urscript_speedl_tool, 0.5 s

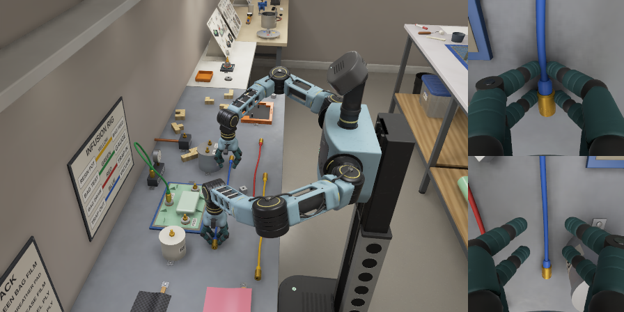R -22 1004 1380, 0 100 2, -99 0 11, 39, tips 19 -27 131, 19 28 131, -19 27 131, -19 -27 131. L -64 1069 1008, -1 100 -2, 99 0 -11, 2, tips 18 7 132, 19 -12 132, -19 -15 131, -19 16 130. Base. Camera 1986, 0 57 82, 100 0 0

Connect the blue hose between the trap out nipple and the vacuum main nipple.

speedl(in_tool([0.000, 0.000, 0.000, 0.00, 0.00, 0.00]), a=5) # right
rq_move(167) # right
set_thumb([0.000, 0.000, 0.000]) # right
set_index([0.000, 0.000, 0.000]) # right
set_middle([0.000, 0.000, 0.000]) # right
set_ring([0.000, 0.000, 0.000]) # right
speedl(in_tool([-0.068, 0.000, -0.034, 0.00, 0.00, 0.00]), a=5) # left
rq_move(255) # left
set_thumb([0.000, -0.003, -0.006]) # left
set_index([0.000, 0.003, -0.010]) # left
set_middle([0.000, 0.002, -0.009]) # left
set_ring([0.000, -0.004, -0.009]) # left
set_base([0.000, 0.000, 0.000])
